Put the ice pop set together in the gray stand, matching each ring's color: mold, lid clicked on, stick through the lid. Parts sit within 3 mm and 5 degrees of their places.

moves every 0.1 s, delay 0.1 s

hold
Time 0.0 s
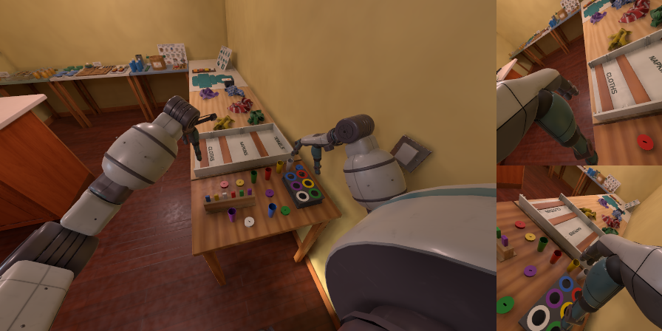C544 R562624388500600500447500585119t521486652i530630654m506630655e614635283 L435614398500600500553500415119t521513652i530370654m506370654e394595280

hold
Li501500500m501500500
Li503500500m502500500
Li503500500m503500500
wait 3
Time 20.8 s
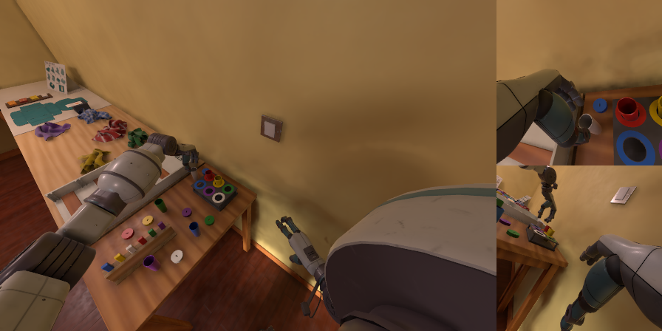C544 R536666316479582553470443576119t521486652i530630654m506630654e596609165 L420654412500600500486500401050t522477653i533407655m509407654e392599275

L500522500t500497500
L500518500t500493499i500504499m500503499
L500514500t500498500i500503500m500502500
L500510499t500497500i500505500m500504500
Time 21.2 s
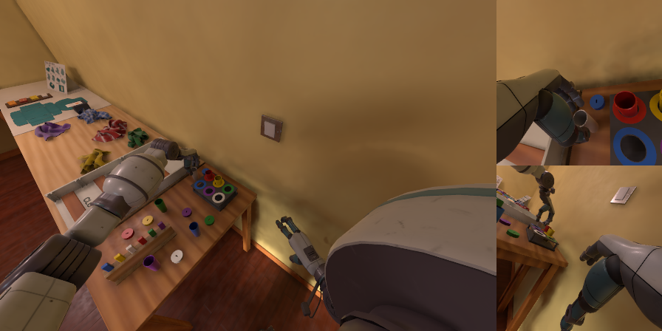C544 R536666316479582553470443576119t521486652i530630654m506630654e596609165 L420661412500600500486500401045t522474653i533410655m509409654e394602275

L500504500t500498501
Lt500497501i500505500m500504501
Lt500496500i500505500m500504500
Lt500495500i500505500m500504500
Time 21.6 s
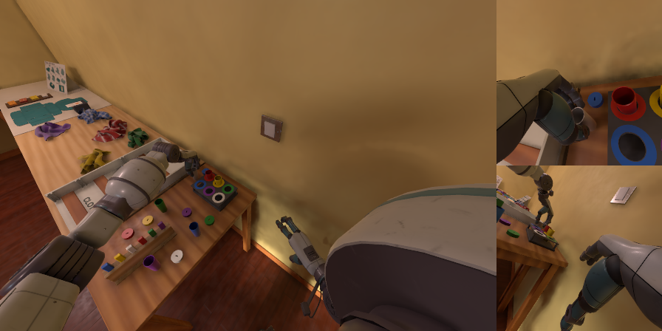C544 R536666316479582553470443576119t521486652i530630654m506630654e596609165 L420664412500600500486500401037t522471653i533415655m509413654e395603275

Lt499495500i500505500m501505500
Lt499500500i500501500m501504500
Lt500498500i500502500m501500500
Lt501492498i500503499m500502499
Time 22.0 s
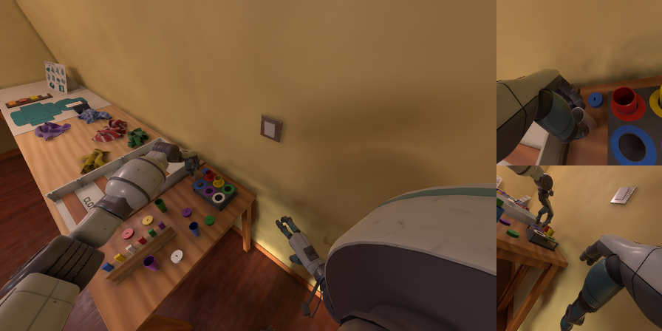C544 R536666316479582553470443576119t521486652i530630654m506630654e596609165 L420664412500600500486500401030t521469654i534419655m509417655e395603275

Lt502486497i499506498m499504498
Lt502486497m499505498
L500498499t501486497i499508498m499506498
L502491497
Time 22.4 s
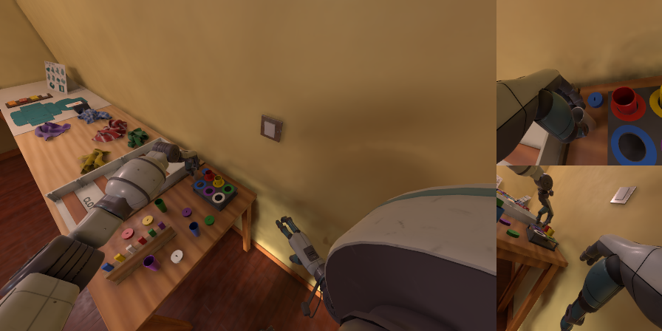C544 R536666316479582553470443576119t521486652i530630654m506630654e596609165 L420664412500600500486500401028t521467653i533419655m509417654e395603275

L505482495m500506498e490495496
L510473490t502486497e486494494
L515468484i499508498m500506498e485495491
L521466478
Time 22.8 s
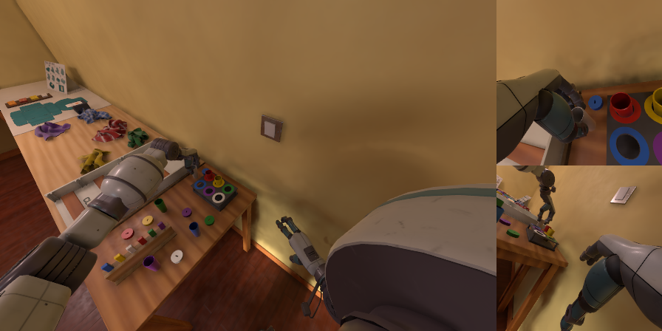C544 R537666316479582553470443576119t521486652i530630654m506630654e597609165 L422657409500600500486500401027t521466653i534419655m509417654e391601273

L524468474
L528476470
L531484468
L533496466
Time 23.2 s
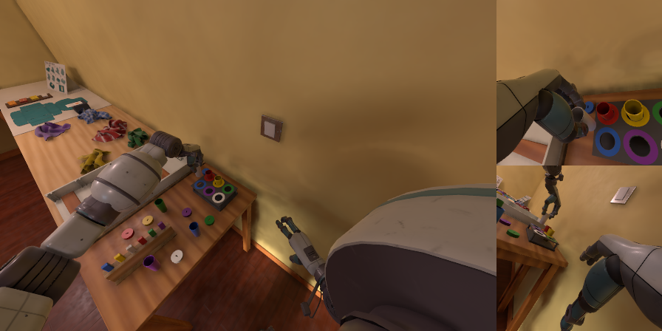C544 R536666316479582553470443576119t521486652i530630654m506630654e597609165 L432644399500600501486501401027t521466653i534420655m509417654e385601268

L534505464t503485496e497513484
L535510463e499514484
L533509465e501514485
L531510468e502515487
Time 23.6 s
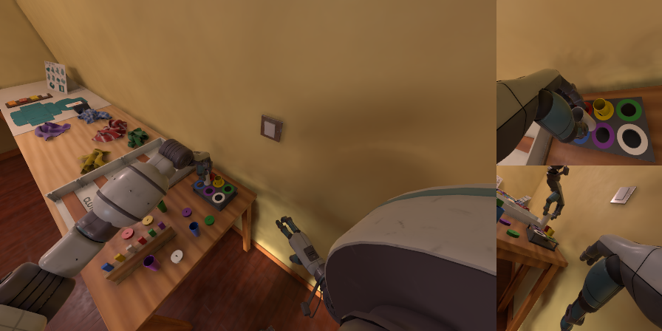C544 R536666316479582553470443576119t521486652i530630654m506630654e597610165 L447644384500600501486501401027t521466653i534419655m509417654e384607261

L528509471e503514489
L521507478e503510492
L514504486
L507502493
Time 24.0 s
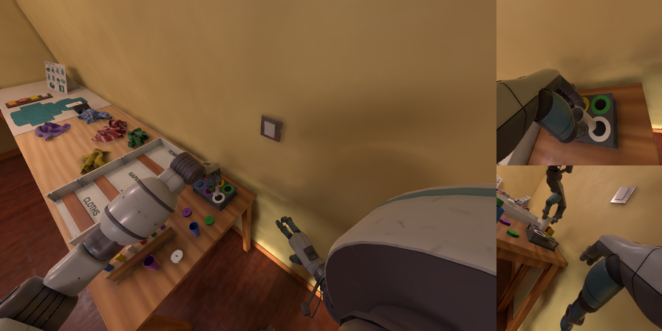C544 R536666316479582553470443576119t521486652i530630654m506630654e596609165 L458648372500600501486500401027t522466653i534419655m509417654e385613256

hold
hold
hold
L500506500500500499500
